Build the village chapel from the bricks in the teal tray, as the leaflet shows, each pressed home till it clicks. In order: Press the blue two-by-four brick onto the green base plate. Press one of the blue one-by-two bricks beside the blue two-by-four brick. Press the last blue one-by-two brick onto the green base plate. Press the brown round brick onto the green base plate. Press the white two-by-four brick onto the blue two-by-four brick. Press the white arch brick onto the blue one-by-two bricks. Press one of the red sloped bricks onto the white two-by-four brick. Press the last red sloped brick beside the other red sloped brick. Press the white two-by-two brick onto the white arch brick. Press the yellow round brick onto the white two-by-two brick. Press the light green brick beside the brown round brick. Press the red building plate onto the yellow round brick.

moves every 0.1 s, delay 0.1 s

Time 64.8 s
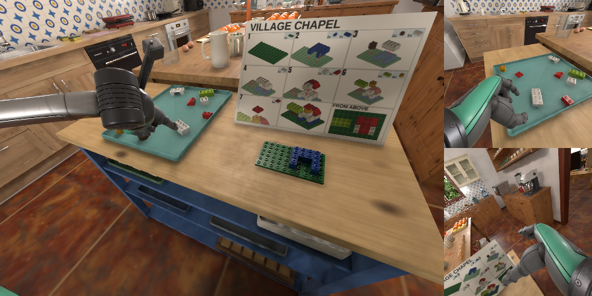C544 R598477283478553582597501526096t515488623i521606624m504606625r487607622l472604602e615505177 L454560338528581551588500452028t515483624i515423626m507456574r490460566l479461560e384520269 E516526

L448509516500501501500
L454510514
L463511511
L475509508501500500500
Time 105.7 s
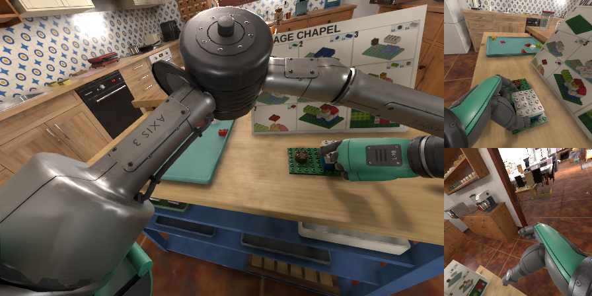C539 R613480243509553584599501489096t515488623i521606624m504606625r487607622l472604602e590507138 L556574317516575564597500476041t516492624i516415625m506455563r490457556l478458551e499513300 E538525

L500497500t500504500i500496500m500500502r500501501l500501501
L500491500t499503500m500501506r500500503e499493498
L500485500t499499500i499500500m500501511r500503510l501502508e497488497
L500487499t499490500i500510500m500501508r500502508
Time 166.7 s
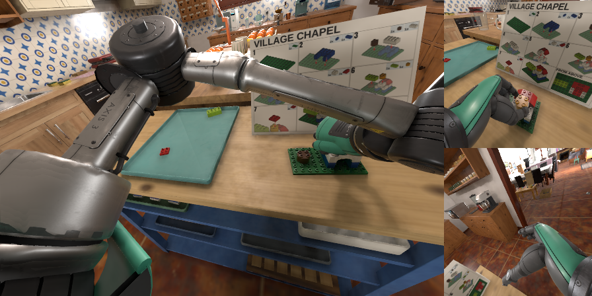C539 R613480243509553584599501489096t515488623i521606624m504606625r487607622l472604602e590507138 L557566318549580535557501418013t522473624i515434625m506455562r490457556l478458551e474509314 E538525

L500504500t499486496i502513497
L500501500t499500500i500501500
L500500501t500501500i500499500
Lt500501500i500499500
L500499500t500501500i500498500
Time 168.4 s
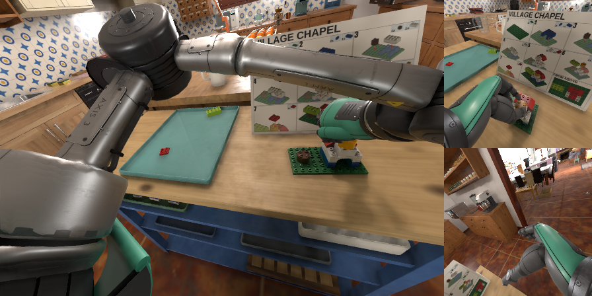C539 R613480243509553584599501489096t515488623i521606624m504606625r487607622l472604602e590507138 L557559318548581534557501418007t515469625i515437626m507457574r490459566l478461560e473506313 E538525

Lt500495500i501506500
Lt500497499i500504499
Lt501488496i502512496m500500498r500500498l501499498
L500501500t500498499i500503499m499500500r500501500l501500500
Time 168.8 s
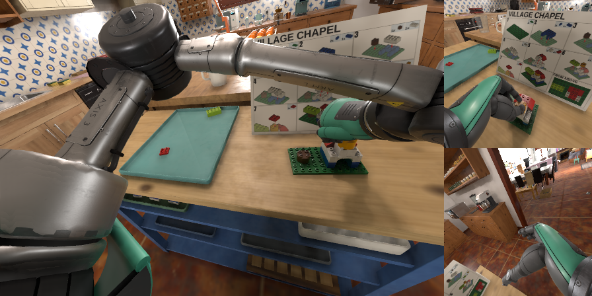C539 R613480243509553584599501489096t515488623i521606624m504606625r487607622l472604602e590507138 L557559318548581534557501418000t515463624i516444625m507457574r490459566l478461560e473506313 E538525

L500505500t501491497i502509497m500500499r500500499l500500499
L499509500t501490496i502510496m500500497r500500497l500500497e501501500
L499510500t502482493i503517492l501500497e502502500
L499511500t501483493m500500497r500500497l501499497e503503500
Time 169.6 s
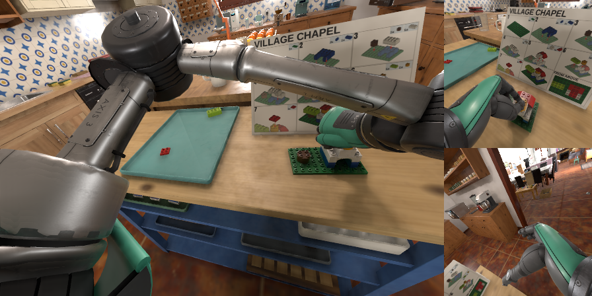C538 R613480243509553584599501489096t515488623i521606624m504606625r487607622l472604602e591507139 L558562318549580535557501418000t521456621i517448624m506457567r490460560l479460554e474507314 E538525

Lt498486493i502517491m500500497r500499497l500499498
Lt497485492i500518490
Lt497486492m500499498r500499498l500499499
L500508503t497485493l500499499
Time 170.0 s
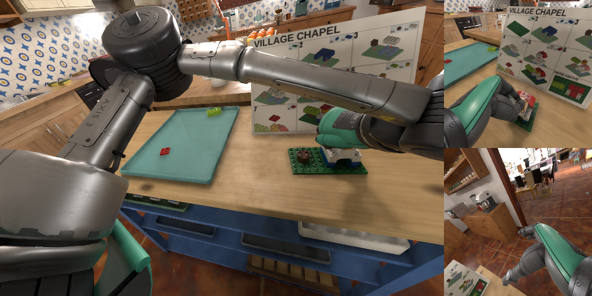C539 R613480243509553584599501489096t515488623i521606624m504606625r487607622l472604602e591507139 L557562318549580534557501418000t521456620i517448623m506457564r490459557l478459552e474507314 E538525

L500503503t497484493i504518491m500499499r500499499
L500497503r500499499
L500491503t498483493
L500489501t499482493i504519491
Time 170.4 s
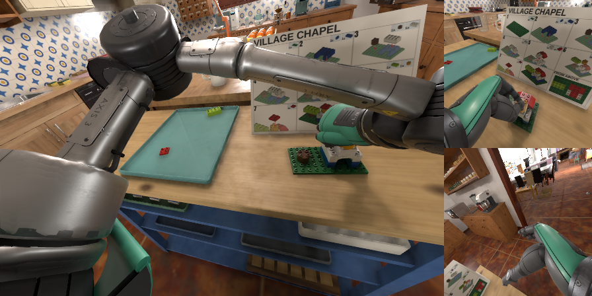C539 R613480243509553584599501489096t515488623i521606624m504606625r487607622l472604602e590507138 L557561318548581534557501418000t519457620i517448623m506455563r490457556l478458551e474507313 E538525

L500492499i504520490
Lt500482492
L500500500t500483492i504520490
Lt500484493i504519491
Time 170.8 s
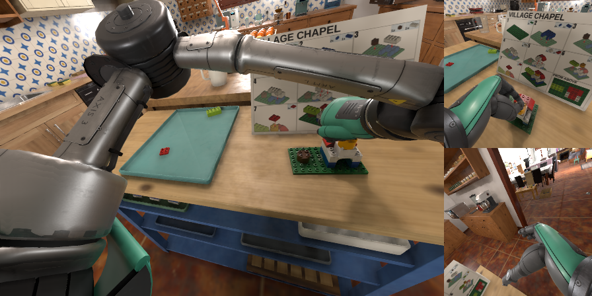C539 R613480243509553584599501489096t515488623i521606624m504606625r487607622l472604602e590507138 L557558318548581534557501418000t518456621i517448624m506455563r490457556l478458551e473505313 E538525

Lt499487494i503516492m500499499r499499499
Lt497508503i499494502m500501503r500501503l501501502
L499497500t497506501i499496501m500501511r500503510l501502508
L498493502t497508502i498494502m500501508r500502507l501502506
L492487506500501500500l500501503
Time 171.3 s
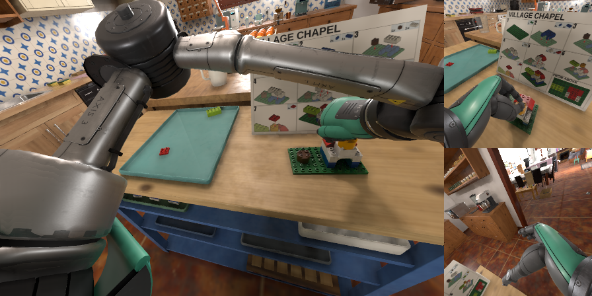C539 R613480243509553584599501489096t515488623i521606624m504606625r487607622l472604602e590507138 L557558318548581534557501418000t516461623i517444625m507457567r490459560l479460554e473505313 E538525

L485482511500502500500t499506501i499495501m500500502r500500502l500500502
L475482519500503499500t500503500
L467485526500503499500t500502500i500497500m500500502r500500502
L460489532500504499500t500504500i499495500l500500501
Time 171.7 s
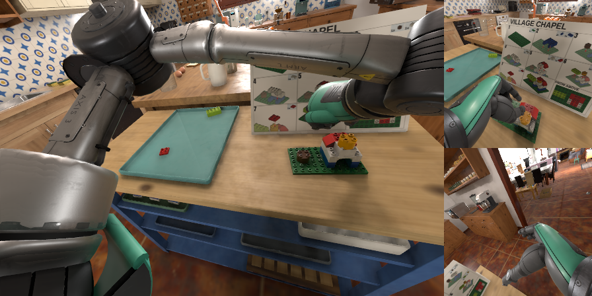C539 R613480243509553584599501489096t515488623i521606624m504606625r487607622l472604602e590507138 L551551323549581533555500416004t515467624i515439626m507456573r490460565l479461559e463503315 E538525

L457493535501504499500t500502501i500497500m500500501r500500501
L457497536501504499500t500506501i499493500e441513499
L458499536501504500500t500501500i500498500e443516495
L458501537501504500500t500506500i500493500e445520491
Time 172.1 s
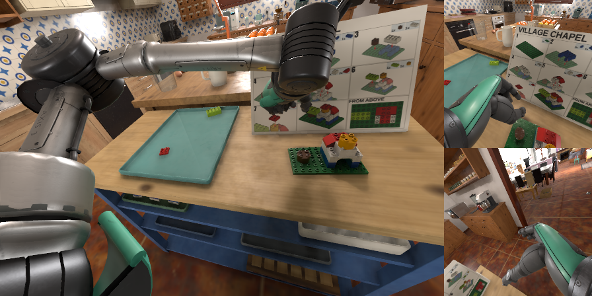C539 R613480243509553584599501489096t515488623i521606624m504606625r487607622l472604602e590507138 L533548338553580530549500413010t515471624i515434626m507456574r490460566l478461560e438507316 E538525

L458502537500504499500t500501500i500499500
L459503538500504499500t500506500i500494500
L460503540501504499500t501501500i500499500
L461506541501504499500t501506500i500494500
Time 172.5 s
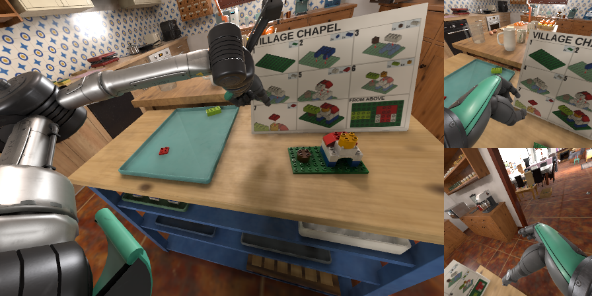C539 R613480243509553584599501489096t515488623i521606624m504606625r487607622l472604602e590507138 L515548353556579526543500410017t515475624i515429626m507456574r490460566l478461560e415517311 E538525

L462507541501504499500t500507500i500493500
L463507542501503499500i500495500
L463507542501503499500
L465509542500504499500t500501500
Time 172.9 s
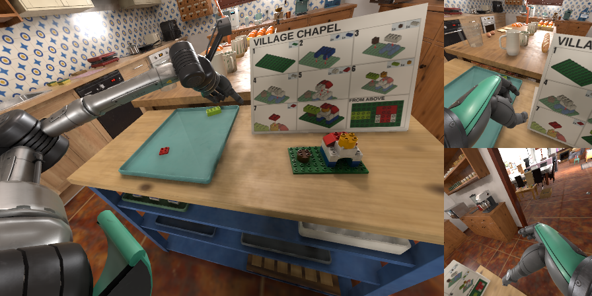C539 R613480243509553584599501489096t515488623i521606624m504606625r487607622l472604602e590507138 L499551372558578524538500407027t515482624i515422626m507456574r490460566l478461560e403527304 E538525

L466510543500504499500
L467513543501504499500i500501499
L468515543501504499500
L470517542500504499500
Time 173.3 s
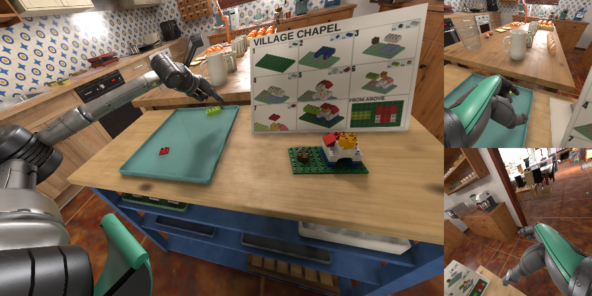C539 R613480243509553584599501489096t515488623i521606624m504606625r487607622l472604602e590507138 L484556390561577520531500405028t515483624i515423626m507456574r490460566l478461560e399531301 E538525

L473520539500504499500e506496506
L478522531501503499500e507496507
L484520523501502499500e507497507
L491515514e506498506
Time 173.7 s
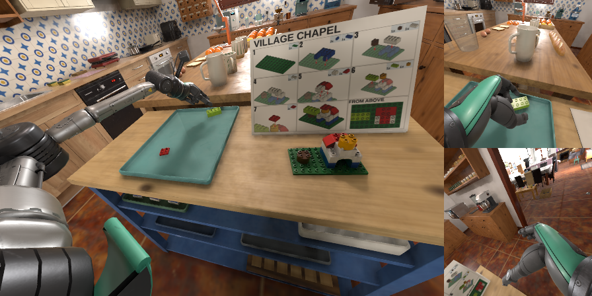C539 R613480243509553584599501489096t515488623i521606624m504606625r487607622l472604602e590507138 L472565407563576517525500403028t515483624i515423625m507456574r490460566l478461560e401531303 E538525

L497508507
L500503502500500500500
hold
hold
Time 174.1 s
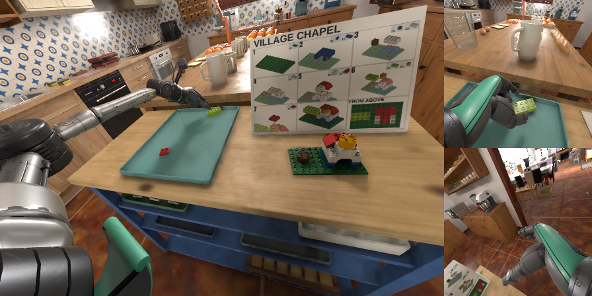C539 R613480243509553584599501489096t515488623i521606624m504606625r487607622l472604602e590507138 L470569411563576516524500403028t515483624i515423625m507456574r490460566l478461560e403530305 E538525

hold
L504504503
L508510505500501499500
L510517505
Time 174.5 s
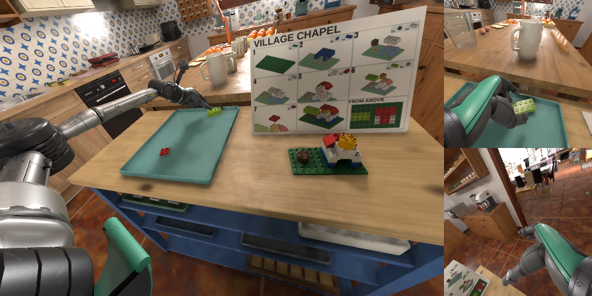C539 R613480243509553584599501489096t515488623i521606624m504606625r487607622l472604602e590507138 L471570412563576516524500403028t515483624i515423625m507456574r490460566l478461560e404530306 E538525

L508520505t500497500i500502500
L505516503t500495500i500505500
L501510501
L500505500t500496500i500503500
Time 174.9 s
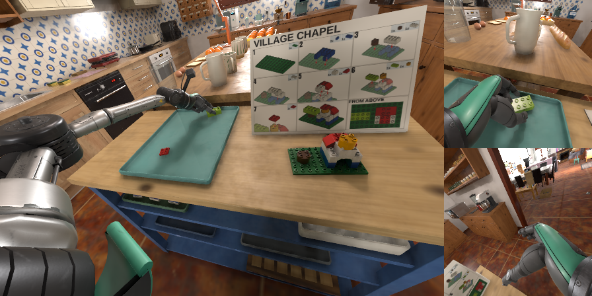C539 R613480243509553584599501489096t515488623i521606624m504606625r487607622l472604602e590507138 L474578413564575515524500403023t515480624i515426625m507456574r490460566l478461560e407530308 E538525

Lt501489498i501510498m500500498r500500498l501500498
Lt500498500i500503500m499500500r500500499l501500500
Lt501493499i501508499m500500498r500500498l500500499
Lt501485496i502516496m500500497r500500497l500500498
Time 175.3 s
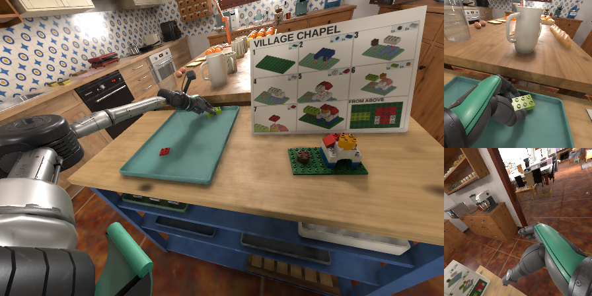C539 R613480243509553584599501489096t515488623i521606624m504606625r487607622l472604602e590507138 L474579413564575515524500403016t515475624i516431625m506456573r490460565l479461559e408531309 E538525

Lt502478493i503521493
Lm500500497r500500497l501499497
Lt502478493i503522493m500500497r500500497
Li502522493m500500497l501499498
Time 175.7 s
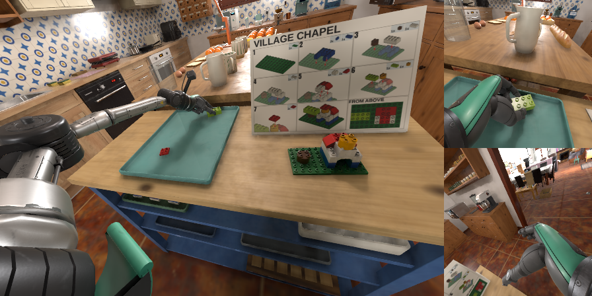C539 R613480243509553584599501489096t515488623i521606624m504606625r487607622l472604602e590507138 L474579413564575515524500403013t515473624i516432625m506456569r490460561l479460556e408531309 E538525

Lm500500497r500499497l500500498
L500499499m500500497l500500498
L500496499
L501491499500501500500m500499497r500499498l500499498
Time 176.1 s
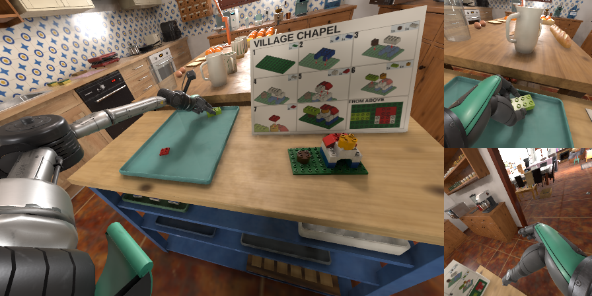C539 R613480243509553584599501489096t515488623i521606624m504606625r487607622l472604602e590507138 L474579413564575515524500403013t515473624i515432625m506456565r490459558l479460553e408531308 E538525

L503483495
L505476489500502500500
L509472480500504500500r499499499l500499499
L514471472500505500500
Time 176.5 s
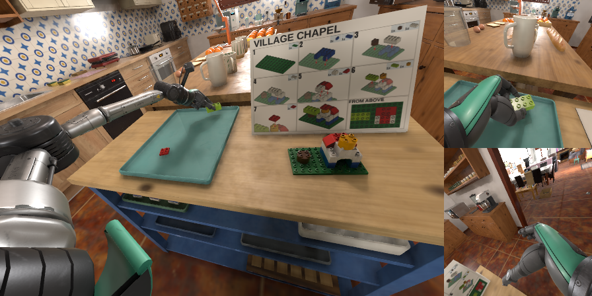C539 R613480243509553584599501489096t515488623i521606624m504606625r487607622l472604602e590507138 L476571410564575514521500402014t515473624i515432625m506455563r490458557l478459551e406530307 E538525

L518475464500505500500
L521479459500506500500
L524484456500506500500
L525488455499506500500
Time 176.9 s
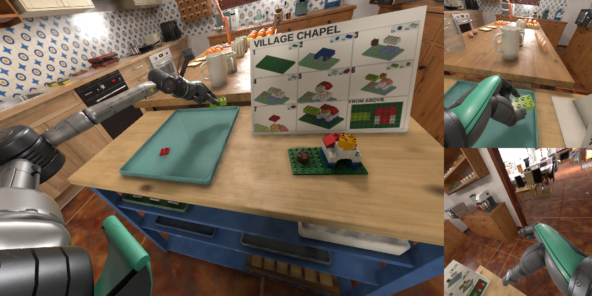C539 R613480243509553584599501489096t515488623i521606624m504606625r487607622l472604602e590507138 L484560394565575509514501401014t515473624i515432625m506455563r490458556l478458551e399532302 E538525

L526490455499506500500
L528492455500507500500
L529495456499507500500
L531496457499506500500
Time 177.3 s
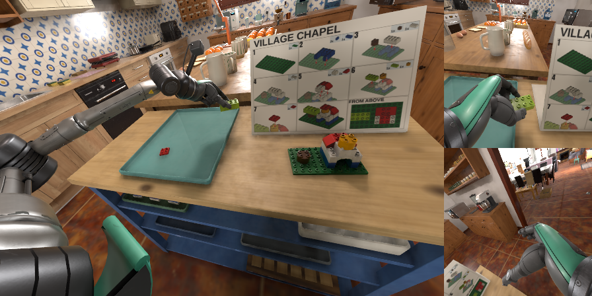C539 R613480243509553584599501489096t515488623i521606624m504606625r487607622l472604602e590507138 L495556374566575504505501400014t515473624i515432625m506455563r490458556l478458551e396533298 E538525

L532498457499506500500
L533500458499506500500
L534501459500506499500
L535502460500507500500e512491512
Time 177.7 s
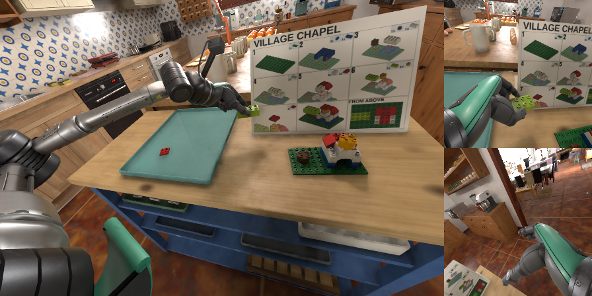C539 R613480243509553584599501489096t515488623i521606624m504606625r487607622l472604602e590507138 L509556356566576498497500400014t515473624i515432625m506455563r490458556l478458551e397532300 E538525

Re499499499 L535504461499507500500e516486514
L536506463500506500500e519484515
L535510465500506500500e523486516
L534515466499506500500e525488517
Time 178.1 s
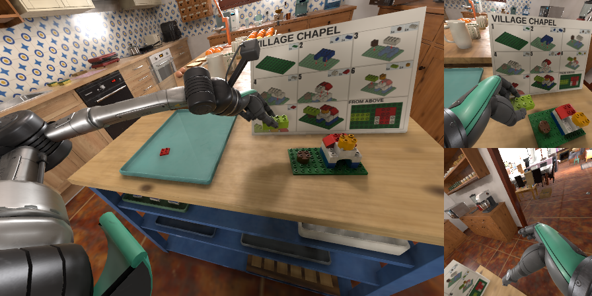C539 R613480243509553584599501489096t515488623i521606624m504606625r487607622l472604602e590507138 L525558339565576492487500401014t515473624i515432625m506455563r490458556l478458551e404527306 E538525

L529519472500505499500e524491515
L523522478500504499500
L514519486500503500500
L507516492500502500500
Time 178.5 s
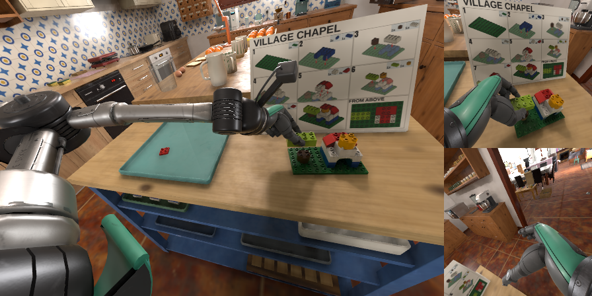C539 R613480243509553584599501489096t515488623i521606624m504606625r487607622l472604602e590507138 L536567327564575487481500402014t515473624i515432625m506455563r490458556l478458551e414523312 E538525

L503510497
L501505499t501478493i504523492r500499500
hold
L499500500
